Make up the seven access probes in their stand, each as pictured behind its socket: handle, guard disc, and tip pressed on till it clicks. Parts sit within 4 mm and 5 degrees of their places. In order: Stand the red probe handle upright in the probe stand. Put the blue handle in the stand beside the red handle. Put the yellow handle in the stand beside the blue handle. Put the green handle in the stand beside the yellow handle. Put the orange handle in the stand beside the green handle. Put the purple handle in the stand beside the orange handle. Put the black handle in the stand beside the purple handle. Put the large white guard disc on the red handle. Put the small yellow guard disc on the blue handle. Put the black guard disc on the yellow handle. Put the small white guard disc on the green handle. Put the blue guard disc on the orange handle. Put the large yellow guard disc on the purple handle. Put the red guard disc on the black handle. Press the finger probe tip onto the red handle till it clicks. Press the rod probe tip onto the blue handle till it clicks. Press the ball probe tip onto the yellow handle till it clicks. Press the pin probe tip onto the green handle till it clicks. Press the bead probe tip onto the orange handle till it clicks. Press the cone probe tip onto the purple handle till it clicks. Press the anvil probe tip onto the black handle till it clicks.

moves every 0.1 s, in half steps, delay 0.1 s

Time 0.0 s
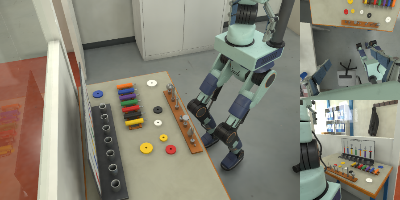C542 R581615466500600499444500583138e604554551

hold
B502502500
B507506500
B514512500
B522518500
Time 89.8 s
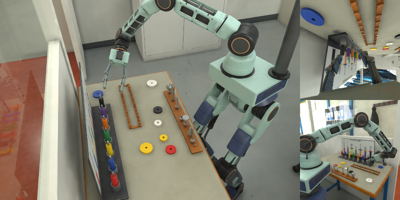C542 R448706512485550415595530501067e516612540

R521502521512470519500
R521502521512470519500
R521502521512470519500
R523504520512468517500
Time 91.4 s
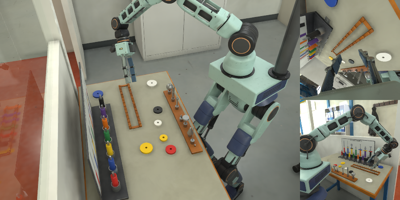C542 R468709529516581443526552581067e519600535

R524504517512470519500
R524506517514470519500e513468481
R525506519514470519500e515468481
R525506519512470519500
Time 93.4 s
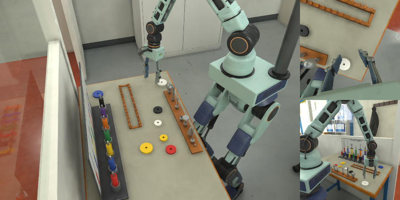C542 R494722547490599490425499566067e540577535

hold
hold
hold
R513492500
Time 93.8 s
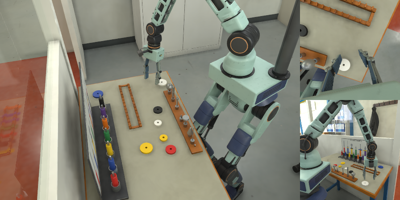C542 R494723547490599490425499566067e540577536

R528484502
R547480504
R557482507
R548496506502500499500
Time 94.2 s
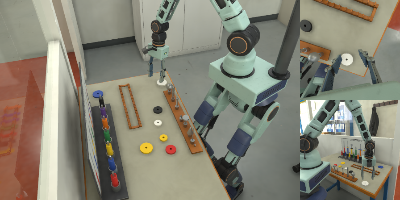C542 R501719548490599490425499566067e544574535

R535510504
R517518501
R506518500
R500512500
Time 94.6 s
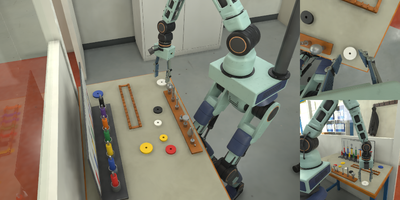C542 R507721548490599491425499566067e547572537

hold
hold
hold
R501512502
R503522501498500501500
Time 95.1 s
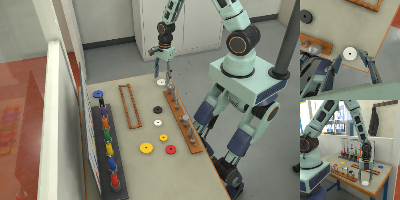C542 R507722548491599491425499566067e546573538

R502522499
R500516500
R498510501
hold
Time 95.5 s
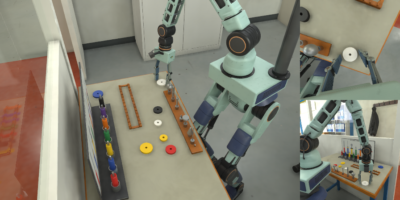C542 R507727548490599490425499566067e545576541

hold
hold
R500500500501500502483
hold
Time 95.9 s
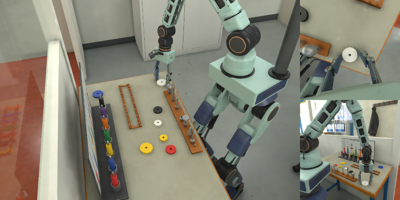C542 R507727549490599490425499566067e544577542

R502500499500500500500
hold
R500500500
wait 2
R500486500
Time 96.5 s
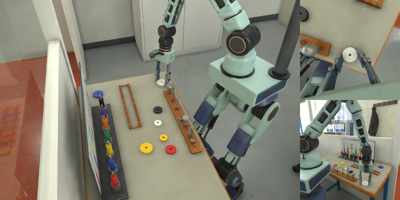C542 R507727548490599490425499566051e545577542

R499468496
R495442483
R492424467
R485420446
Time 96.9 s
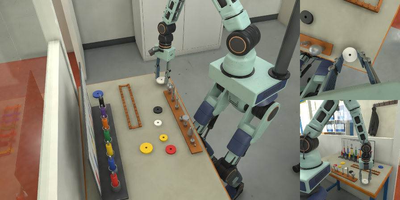C542 R507720547490599490425499566051e548572537

R479428427
R475442414
R475452409
R474460405
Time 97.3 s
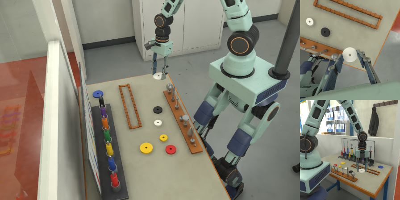C542 R503705532490599491425498566051e556563521

R471464402
R471470400
R471476400
R470478398
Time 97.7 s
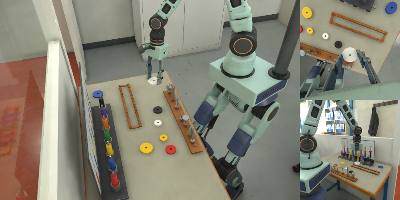C542 R496697511490599491425499566051e559560510

R471480396
R471484396500500500500
R469488396
R469490396
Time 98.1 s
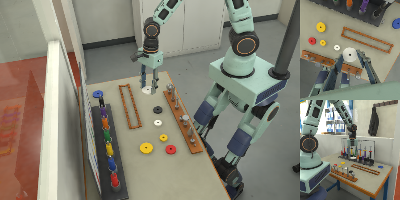C542 R490692488490599491425498566051e557560502

R471490396
R471492396
R470494398
R471496394
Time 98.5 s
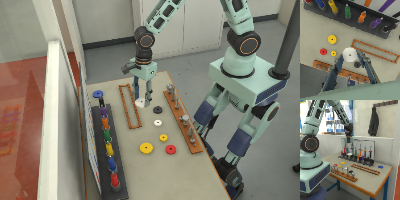C542 R483690466490599491425498566051e552563494

R471496396
R469498395
R469498395
R471500396
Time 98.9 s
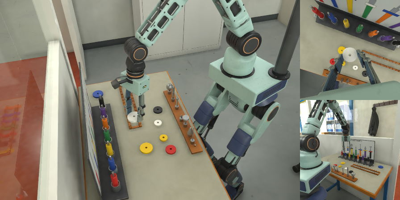C542 R477689446490599491425499566051e545568483

R471502396
R469504396
R469506395
R469506396
